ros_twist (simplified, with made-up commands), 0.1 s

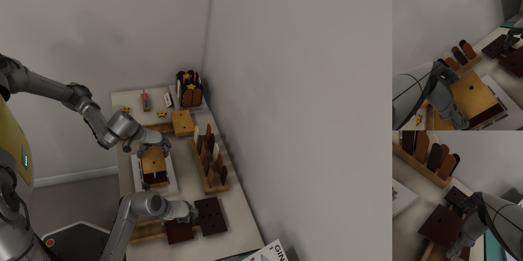R 521 -224 66, 0 0 -100, 98 -19 0, 104, tips 9 -11 133, 25 112 135, 7 112 136, -11 44 71. L 523 25 159, 0 2 -100, -98 20 1, 87, tips 9 10 131, 25 -94 135, 7 -94 135, -11 -95 131. Base. Camera 314 -623 1105, 34 56 -75, 90 -44 8

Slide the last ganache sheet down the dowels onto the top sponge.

right_twist: {linear: {x: 0.000, y: 0.000, z: 0.000}, angular: {x: 0.00, y: 0.00, z: 0.00}}
right_gripper: {position: 0.104}
right_thumb: {thumb_x: 0.000, thumb_y: 0.000, thumb_z: 0.000}
right_index: {index_x: 0.000, index_y: 0.000, index_z: 0.000}
right_middle: {middle_x: 0.000, middle_y: 0.000, middle_z: 0.000}
right_ring: {ring_x: 0.000, ring_y: 0.000, ring_z: 0.000}
left_twist: {linear: {x: -0.001, y: 0.001, z: -0.015}, angular: {x: 0.00, y: 0.00, z: 0.00}}
left_gripper: {position: 0.073}
left_thumb: {thumb_x: 0.000, thumb_y: 0.000, thumb_z: 0.000}
left_index: {index_x: 0.000, index_y: 0.000, index_z: 0.000}
left_middle: {middle_x: 0.000, middle_y: 0.000, middle_z: 0.000}
left_ring: {ring_x: 0.000, ring_y: 0.000, ring_z: 0.000}
cmd_vel: {linear: {x: 0.000, y: 0.000}, angular: {z: 0.00}}
